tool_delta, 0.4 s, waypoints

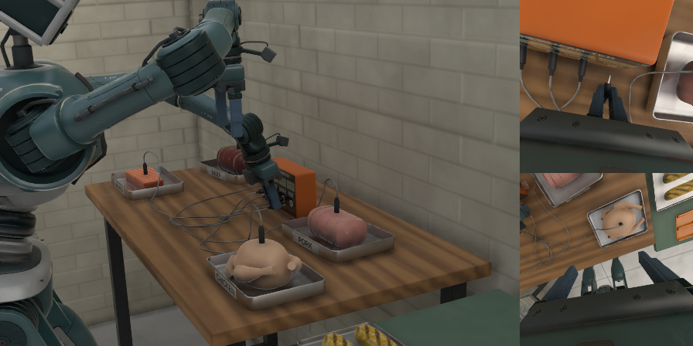R -74 282 1400, 0 100 0, 27 0 -96, 110. L 8 552 1727, 27 95 12, 41 0 -91, 11. Base. Camera 1446, -1 26 96, 100 5 0

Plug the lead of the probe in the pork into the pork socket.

R500500500 L509499503500500499490
